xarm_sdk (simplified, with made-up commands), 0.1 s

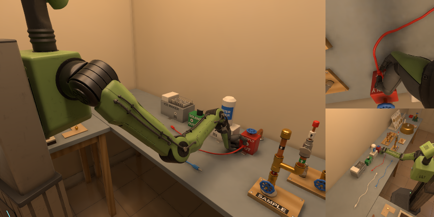R 574 -544 48, 42 -87 -26, 4 30 -95, 3, tips 18 34 106, 20 58 108, 6 45 64, -10 43 56. Base. Camera -266 -587 567, 79 47 -40, 51 -86 0
arm.set_servo_cartesian([573.8, -543.9, 48.2, -105.1, 9.5, -156.6])
arm.set_gripper_position(25)
arm.move_thumb(17.9, 33.6, 106.4)
arm.move_index(19.6, 58.0, 107.7)
arm.move_middle(6.5, 44.7, 63.6)
arm.move_ring(-9.8, 43.0, 55.7)
base.move(0.0, 0.0, 0.0)

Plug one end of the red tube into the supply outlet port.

arm.set_servo_cartesian([578.2, -545.6, 48.0, -105.1, 9.4, -156.6])
arm.set_gripper_position(0)
arm.move_thumb(19.8, 57.0, 91.4)
arm.move_index(22.9, 36.5, 92.2)
arm.move_middle(6.5, 44.7, 62.4)
arm.move_ring(-9.7, 43.1, 55.7)
